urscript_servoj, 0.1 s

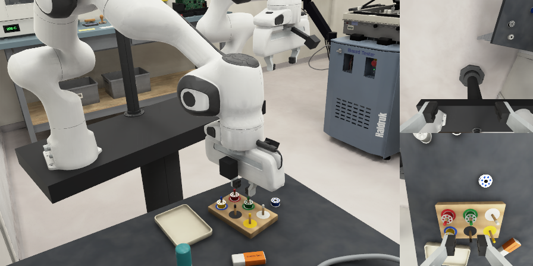R joints 2 35 11 100 -9 46 -73, 714 -222 70, 0 0 -100, 100 0 0, 29. L joints 22 3 6 117 0 60 28, 558 100 255, 0 0 -100, 0 -100 0, 80. Camera 1193 -709 516, -71 56 -42, 64 77 -6
servoj([0.0368, 0.6133, 0.1921, 1.7405, -0.1545, 0.7985, -1.2682]) # right
rq_move(161) # right
servoj([0.3794, 0.0566, 0.1041, 2.0401, -0.0064, 1.0458, 0.4868]) # left
rq_move(0) # left

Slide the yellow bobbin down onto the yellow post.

servoj([-0.0011, 0.5464, 0.1946, 1.8545, -0.1459, 0.7520, -1.2969]) # right
